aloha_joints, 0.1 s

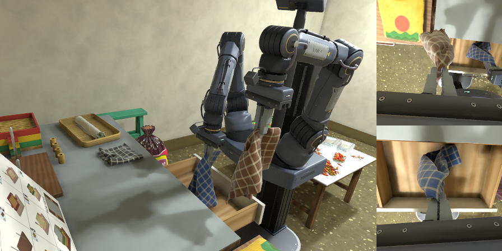R joints -48 42 -18 98 -8 53 32, 414 11 874, 0 -4 -100, 10 -99 4, 2. L joints -9 20 -4 62 -19 99 3, 487 280 1122, 0 0 -100, 0 -100 0, 8. Torso joints 444. Base. Camera 1045 675 1390, -57 -72 -39, -80 59 7
[-0.150, 0.355, -0.063, 1.089, -0.327, 1.719, 0.049, 0.08, -0.831, 0.738, -0.318, 1.710, -0.140, 0.933, 0.567, 0.02, 0.444, 0.000, 0.000, 0.000]

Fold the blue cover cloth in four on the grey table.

[-0.150, 0.355, -0.063, 1.089, -0.327, 1.719, 0.049, 0.05, -0.807, 0.781, -0.316, 1.743, -0.106, 0.837, 0.609, 0.00, 0.444, 0.000, 0.000, 0.000]
